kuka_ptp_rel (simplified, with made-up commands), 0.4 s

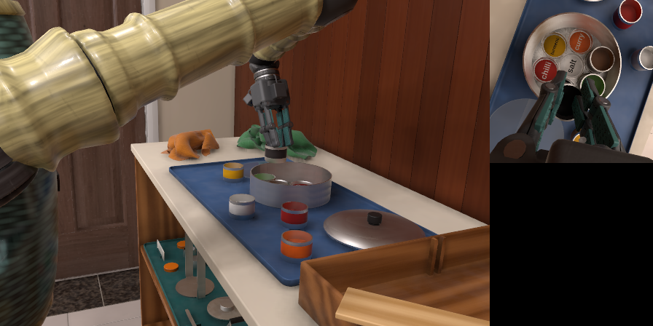R joints 112 0 67 78 111 99 -16, 743 133 127, -4 -43 -90, -100 7 1, 25. Torso joints 521. Camera 67 -747 386, 53 80 -28, 84 -54 3

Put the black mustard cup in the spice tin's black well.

PTP_REL {A1 -0.32, A2 0.61, A3 -0.51, A4 0.12, A5 -0.42, A6 -0.46, A7 0.41}
GRIP(24.3)
